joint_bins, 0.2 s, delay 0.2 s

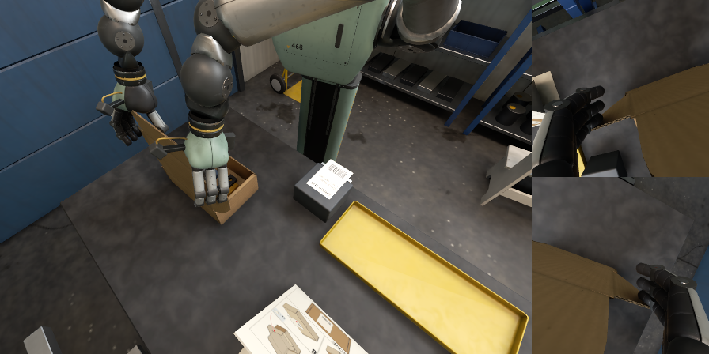R joints 133 45 -123 108 -74 11 -134, 578 -283 198, 30 -5 -95, 21 -97 12, 48, tips 0 -34 145, 23 31 146, 0 32 147, -23 33 146. L joints 128 0 -122 81 -55 25 -134, 630 -51 199, 30 -9 -95, -61 -78 -12, 47, tips 0 33 145, 23 -31 147, 0 -31 147, -23 -33 147. Torso joints 712. Base. Camera 803 213 632, -48 -30 -82, -47 88 -5

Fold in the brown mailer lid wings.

127 136 136 139 130 123 172 93 128 129 128 128 127 128 128 127 128 128 128 128 124 139 141 142 125 113 170 95 128 128 128 128 128 128 128 128 128 128 128 128 128 128 128 128
